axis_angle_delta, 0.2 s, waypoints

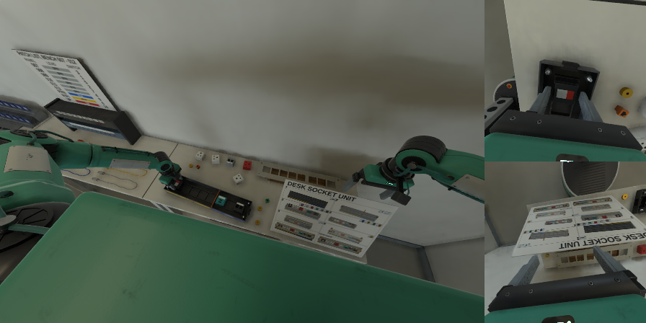R 450 -332 343, -1 0 -100, 0 100 0, 110. L 439 474 48, 0 0 -100, 99 -13 0, 58. Base. Head 14 55. Camera 125 18 856, 55 14 -82, 24 -97 0

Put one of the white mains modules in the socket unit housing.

right position: -0.1 0.0 0.0
left position: 0.4 0.0 4.0; gripper: 6.6
base: 0.0 0.0 0.0
